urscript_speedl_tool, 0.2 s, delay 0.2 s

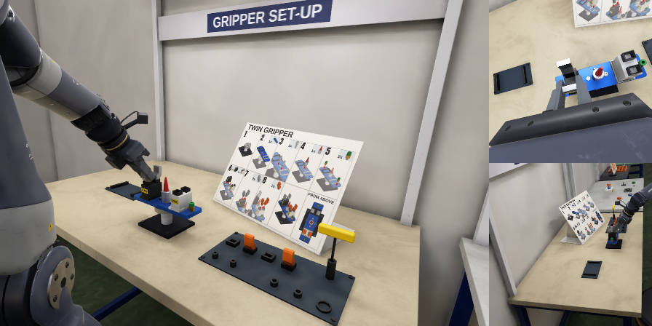R -256 232 699, 34 78 52, 84 0 -54, 22. Base. Camera 373, 1 26 97, 100 -5 0

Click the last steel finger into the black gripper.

speedl(in_tool([0.003, 0.000, 0.001, 0.02, 0.01, 0.01]), a=5)
rq_move(179)
set_base([0.000, 0.000, 0.00])
